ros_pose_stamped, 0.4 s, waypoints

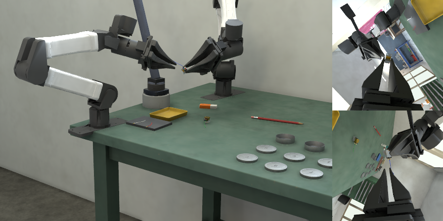R 176 -90 185, 79 56 -23, -16 57 81, 11. L 190 -35 168, -17 -98 -14, 74 -3 -67, 16. Camera 1432 -1308 522, -70 66 -27, 69 73 0
right_pose: {position: {x: 0.1758, y: -0.0902, z: 0.1849}, orientation: {x: 0.143, y: 0.772, z: 0.443, w: 0.433}}
right_gripper: {position: 0.0105}
left_pose: {position: {x: 0.1898, y: -0.0351, z: 0.1678}, orientation: {x: 0.359, y: 0.664, z: -0.621, w: 0.211}}
left_gripper: {position: 0.0159}

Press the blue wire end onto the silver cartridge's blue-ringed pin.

right_pose: {position: {x: 0.1870, y: -0.0688, z: 0.1779}, orientation: {x: 0.143, y: 0.770, z: 0.450, w: 0.429}}
left_pose: {position: {x: 0.1900, y: -0.0351, z: 0.1677}, orientation: {x: 0.358, y: 0.665, z: -0.621, w: 0.211}}
left_gripper: {position: 0.0125}
